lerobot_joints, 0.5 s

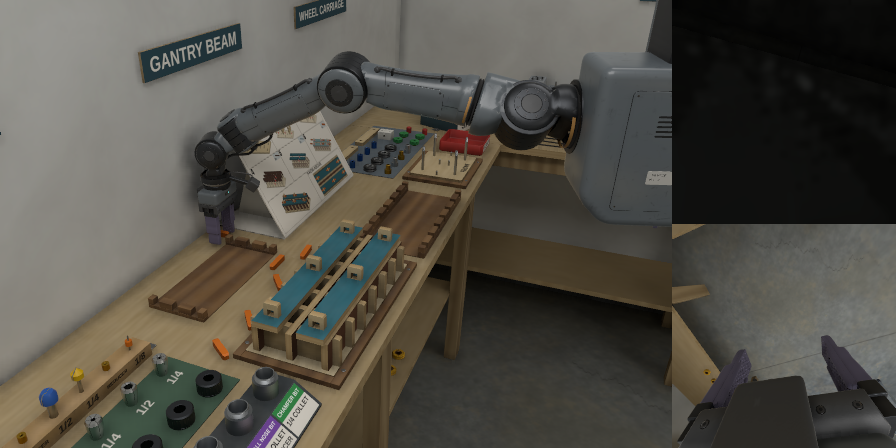R joints 21 3 -16 87 28 -108 13, 533 -197 773, 0 0 -100, -43 -90 0, 94. L joints -40 106 -38 46 -19 54 162, 180 882 868, 0 0 -100, 97 -25 0, 54. Torso joints 370. Base. Camera -1068 477 1551, 88 9 -46, 10 -99 -1
{"right_j1.pos": 21.3, "right_j2.pos": 3.0, "right_j3.pos": -16.1, "right_j4.pos": 86.6, "right_j5.pos": 27.8, "right_j6.pos": -108.5, "right_j7.pos": 13.2, "right_grip.pos": 100, "left_j1.pos": -39.8, "left_j2.pos": 105.5, "left_j3.pos": -37.9, "left_j4.pos": 46.1, "left_j5.pos": -19.2, "left_j6.pos": 54.5, "left_j7.pos": 162.1, "left_grip.pos": 57, "t1.pos": 369.7, "forward.pos": 0.0, "left.pos": 0.0, "turn_left.pos": 0.0}

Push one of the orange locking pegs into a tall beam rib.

{"right_j1.pos": 21.2, "right_j2.pos": 3.0, "right_j3.pos": -16.0, "right_j4.pos": 86.6, "right_j5.pos": 27.8, "right_j6.pos": -108.4, "right_j7.pos": 13.2, "right_grip.pos": 100, "left_j1.pos": -40.6, "left_j2.pos": 104.8, "left_j3.pos": -35.6, "left_j4.pos": 45.4, "left_j5.pos": -21.7, "left_j6.pos": 54.0, "left_j7.pos": 159.9, "left_grip.pos": 15, "t1.pos": 370.1, "forward.pos": 0.0, "left.pos": 0.0, "turn_left.pos": 0.0}
